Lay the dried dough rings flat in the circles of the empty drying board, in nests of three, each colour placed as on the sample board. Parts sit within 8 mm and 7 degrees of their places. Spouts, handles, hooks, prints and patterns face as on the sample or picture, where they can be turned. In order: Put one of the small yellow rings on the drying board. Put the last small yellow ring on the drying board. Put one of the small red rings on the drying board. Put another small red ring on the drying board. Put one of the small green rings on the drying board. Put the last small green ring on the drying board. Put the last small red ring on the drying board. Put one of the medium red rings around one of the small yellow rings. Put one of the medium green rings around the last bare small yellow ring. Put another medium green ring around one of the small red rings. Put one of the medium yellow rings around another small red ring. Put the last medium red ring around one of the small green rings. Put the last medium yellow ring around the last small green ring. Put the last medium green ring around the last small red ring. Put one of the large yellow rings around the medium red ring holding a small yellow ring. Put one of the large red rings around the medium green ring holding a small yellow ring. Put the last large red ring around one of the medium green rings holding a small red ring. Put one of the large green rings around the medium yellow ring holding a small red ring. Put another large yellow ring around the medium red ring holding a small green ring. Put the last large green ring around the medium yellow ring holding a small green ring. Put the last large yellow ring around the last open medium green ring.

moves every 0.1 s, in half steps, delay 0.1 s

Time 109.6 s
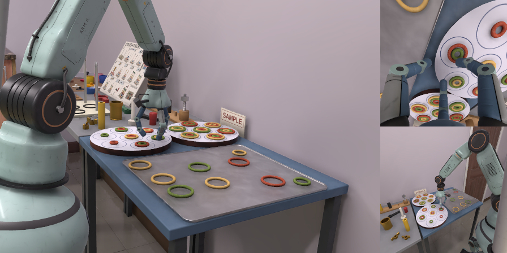C515 R481588551500600500455500589055t500464646i531518646m469517646e450466495

R614500504
R614500504
R617500503501500498500
R612500503
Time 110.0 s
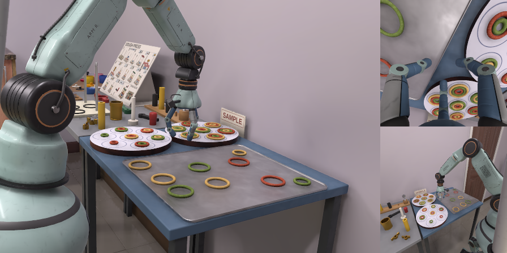C515 R505588552499600499455500589056t500464646i531518646m468518646e461473498

R611500505
R614502504
R609508504
R601520503
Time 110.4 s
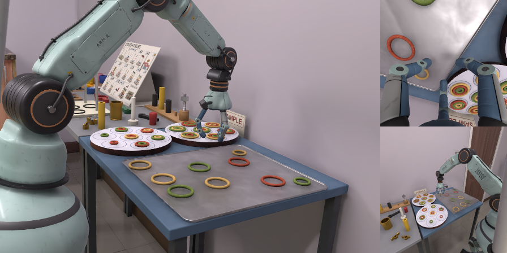C515 R530588552499600500455500589056t500464646i531518646m468518646e474483501

R588530504
R554534502
R523530501
R506516501
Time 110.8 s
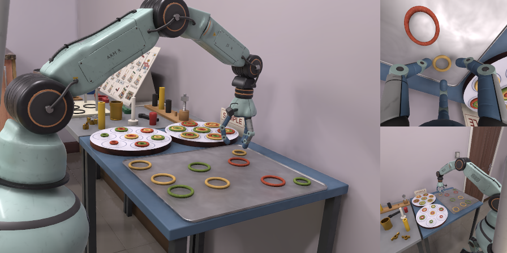C515 R548593553499600499455500589056t500464646i531518646m468518646e485497504

hold
hold
R497512501
R497522501
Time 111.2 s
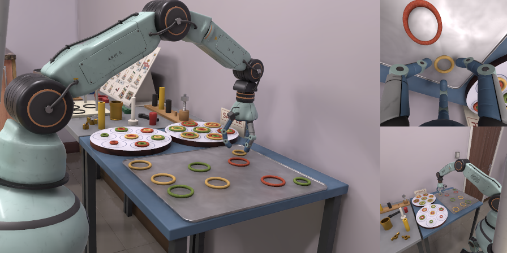C515 R549595553500600500455500589056t500464646i531518646m468518646e485499504

R500524500
R500518500
R500510500
hold
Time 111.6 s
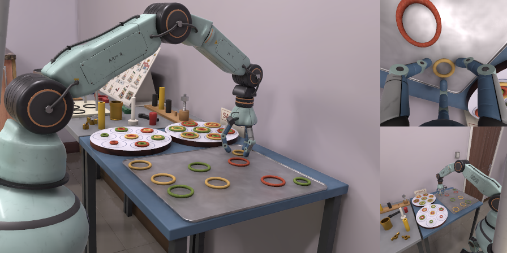C515 R549600553500600500455500589056t500464646i531518646m468518646e486500505

hold
Rt500505500i496498500m504498500
R500500500
Rt500505500
Rt500505500i496498500m504498500
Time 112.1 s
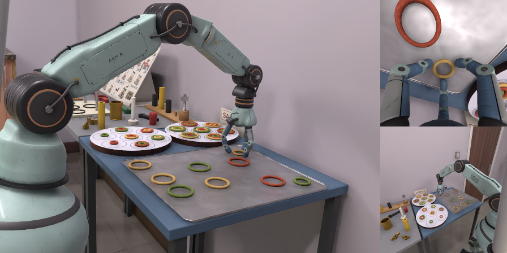C515 R549600553500600500455500589050t500468646i529516646m471517646e486500505

Rt500505500i496498500
Rt500499500i499499500m501500500
Rt500502499i497498499m504498499
Rt500503499
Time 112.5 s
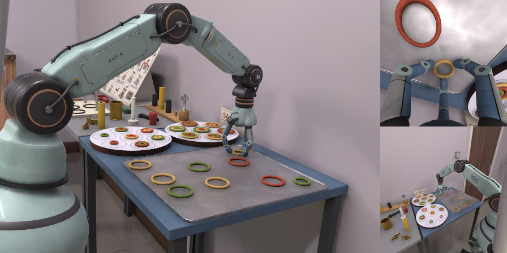C515 R549600553500600500455500589045t500471647i526516647m473516646e486500505

Rt500504499i496498499m504497499
hold
R500500500
R500498500
R500490500
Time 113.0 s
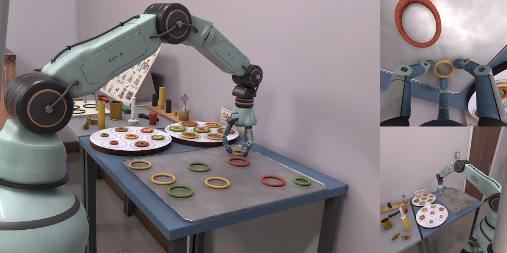C515 R549600553500600500455500589044t500471646i526515646m473515646e486500505

R500478500
R486464503
R461448505
R432446510
